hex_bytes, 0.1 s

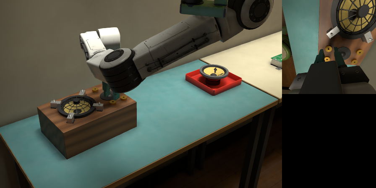R -108 684 1140, 0 100 0, -84 0 54, 34. Base. Camera 1650, 0 51 86, 100 0 0

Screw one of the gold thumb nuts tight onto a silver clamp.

7F58018098048057A1A2B800800800
